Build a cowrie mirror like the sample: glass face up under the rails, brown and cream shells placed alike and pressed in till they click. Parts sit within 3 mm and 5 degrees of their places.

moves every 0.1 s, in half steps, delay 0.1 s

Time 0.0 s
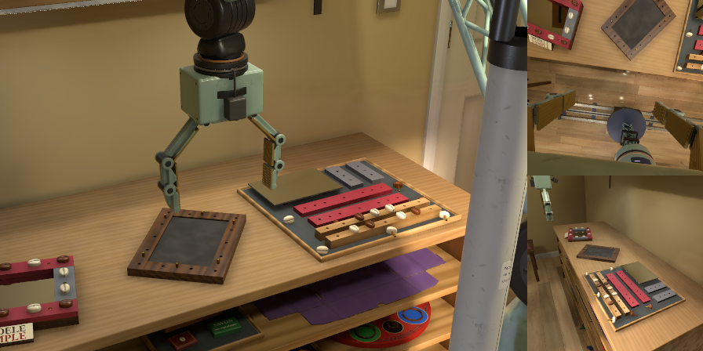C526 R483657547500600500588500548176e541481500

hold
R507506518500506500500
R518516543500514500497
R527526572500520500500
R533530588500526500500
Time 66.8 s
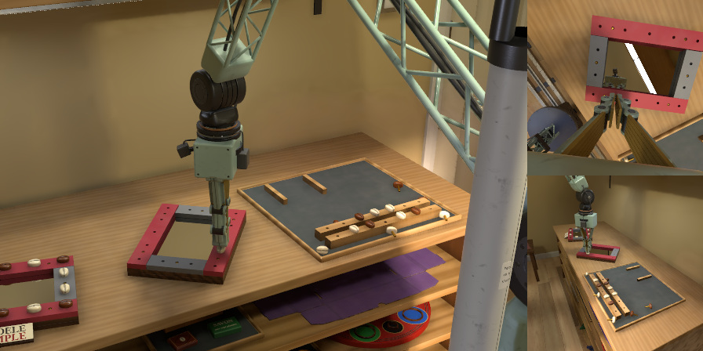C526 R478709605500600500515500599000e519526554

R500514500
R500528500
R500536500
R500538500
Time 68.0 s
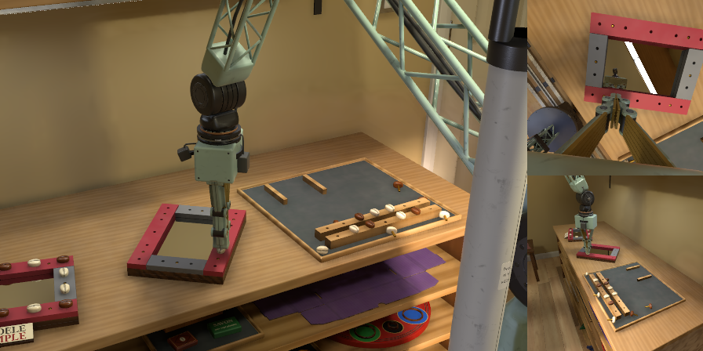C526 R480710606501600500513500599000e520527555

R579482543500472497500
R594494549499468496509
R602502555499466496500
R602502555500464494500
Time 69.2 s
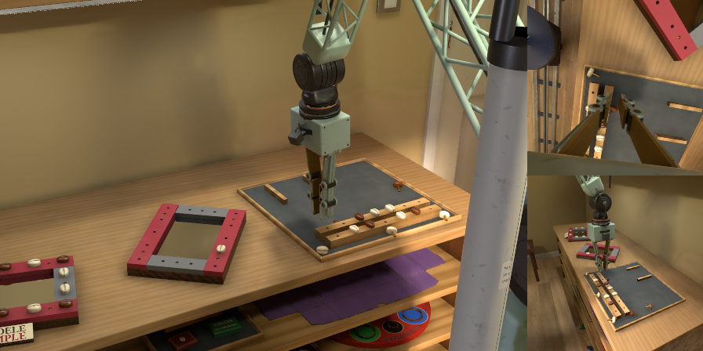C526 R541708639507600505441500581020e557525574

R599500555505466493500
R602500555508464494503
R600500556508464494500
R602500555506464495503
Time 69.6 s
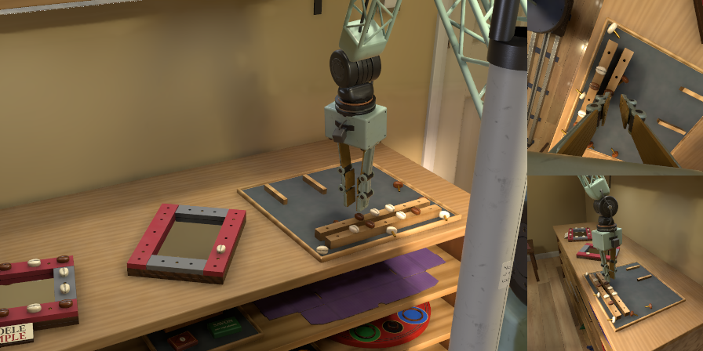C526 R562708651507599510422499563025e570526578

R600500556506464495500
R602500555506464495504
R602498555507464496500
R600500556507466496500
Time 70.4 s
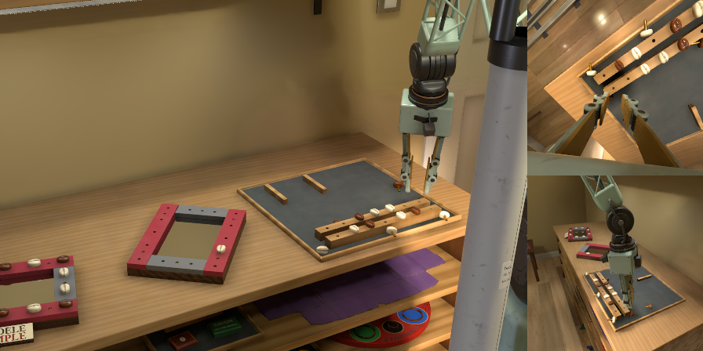C526 R601709673503598519402499519032e599532586

R513516510
R503512503
R499506498502500499500
R499504498
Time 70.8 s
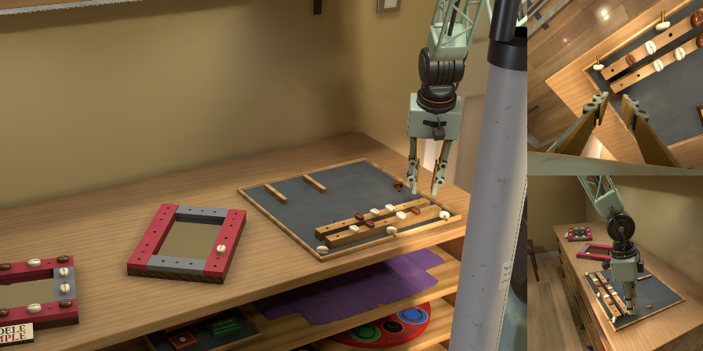C526 R603712674503598521401500516035e600534587

hold
R498502501
hold
hold
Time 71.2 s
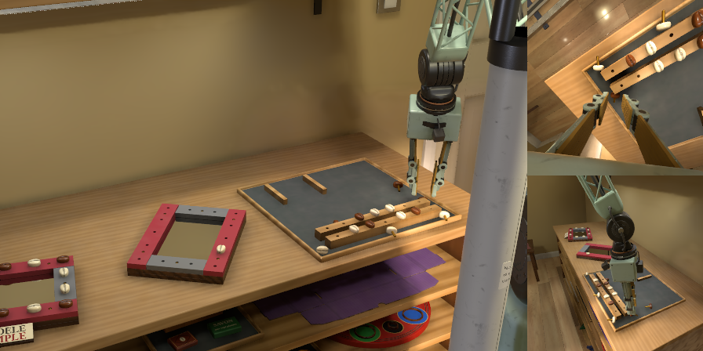C526 R603712674503598521401500517035e600534587

hold
R500512500
R500522500500502500500
R501526502
R500520500
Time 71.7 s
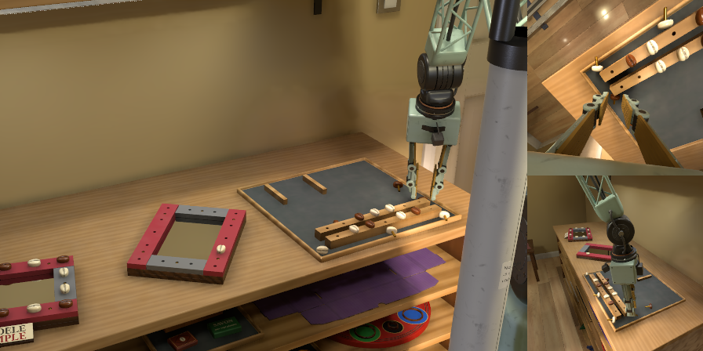C526 R603716674503598521402500517035e600536589

R500518500
R500518500
R500512500
hold
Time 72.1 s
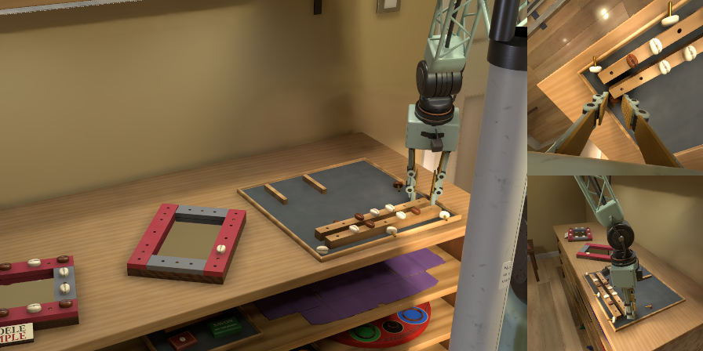C526 R603719674503598521402500517035e600539590

hold
R500500500500500500488
hold
hold
hold
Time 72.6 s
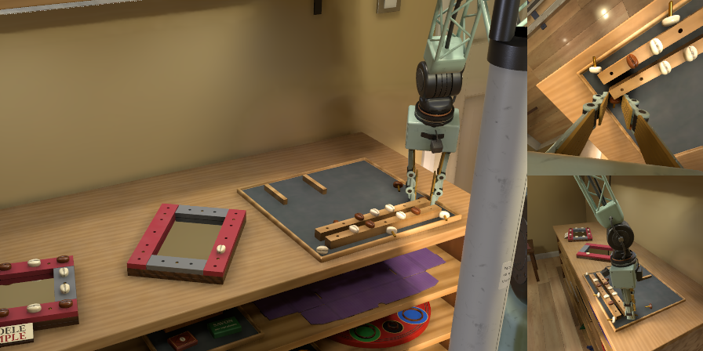C526 R603719674503598521402500517026e600539590

hold
R500500500500500500496
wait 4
R500478500
R498458501
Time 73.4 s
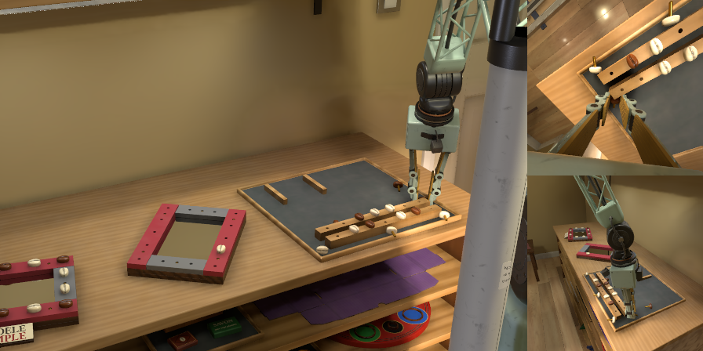C526 R603719674503598521402500517025e600538590

R490440498500502500500
R476444499497506500500
R444458495497516500500
R411478494494524500500
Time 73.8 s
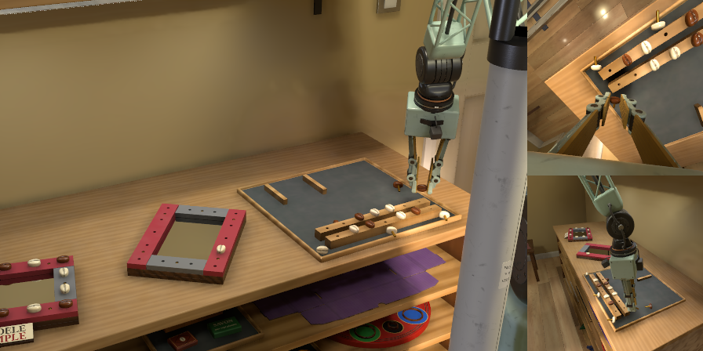C526 R599707674504598521402499521025e596530585

R390494491494528500500
R386498489496528501500
R384500491497528503500
R384500491495530504500
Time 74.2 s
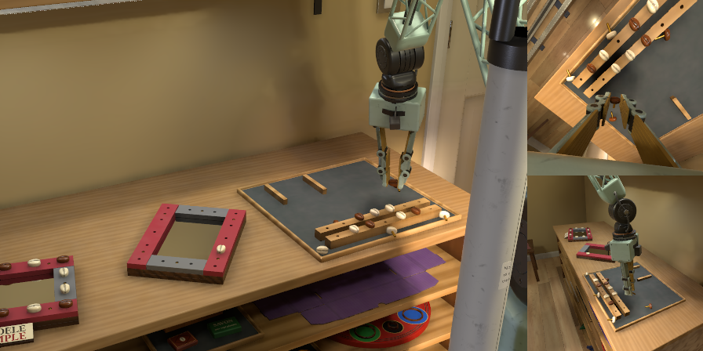C526 R577705672508598516408500540025e579531584

R384500491495530504500
R386500492498528504500
R386502489498528504500
R386502489497528505500
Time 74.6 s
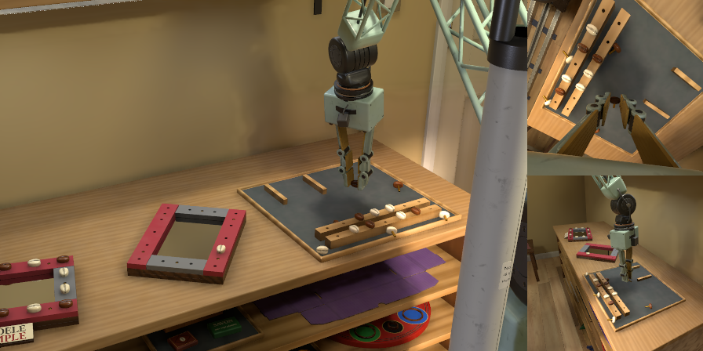C526 R553705670510599512419500559025e563534583

R386502489497530505500
R384500491497530505500
R384500491497528505500
R386500492497528505500
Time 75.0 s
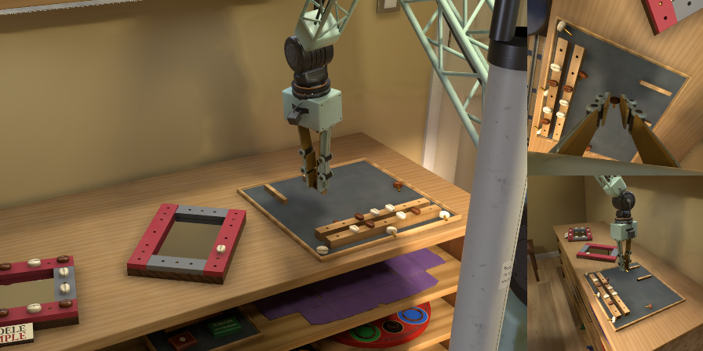C526 R528705667510599508434501575025e548540581

R387500491498528507500
R384500491500530506500
R384502491500530506500
R384500491500528506500
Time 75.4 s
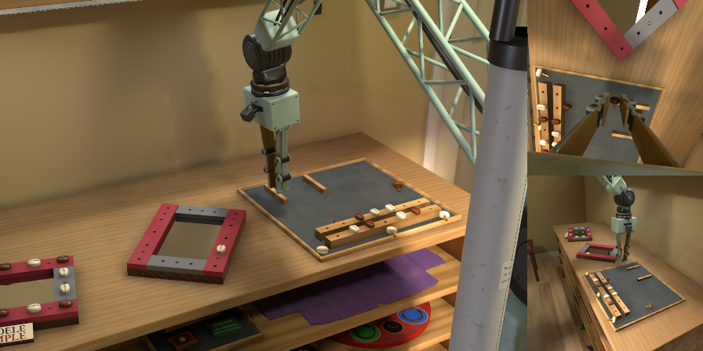C526 R504705665509600504452501588025e535546580

R386502492499528508500
R386502492499528508500
R386500492500528506500
R386500489500530506500
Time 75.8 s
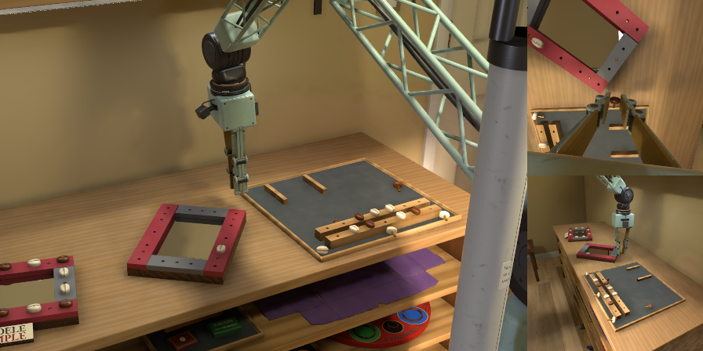C526 R480705662507600501472501596025e523555578

R387500491501530507500
R386502492501528507500
R386502492501528507500
R386504492501530507500
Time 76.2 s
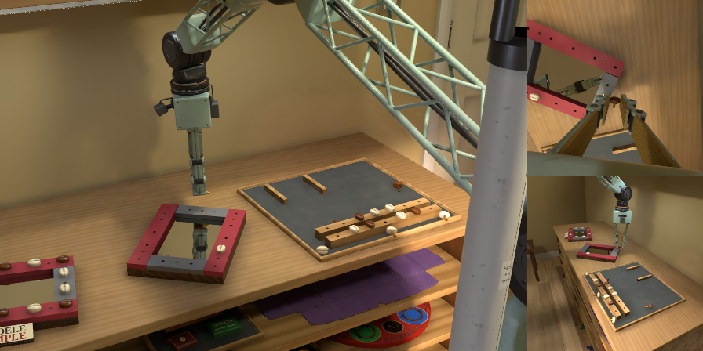C526 R456705660504600500493501600025e511565575

R389502492502528509500
R397506493504526507500
R428516496502518506500
R462524498501510504500
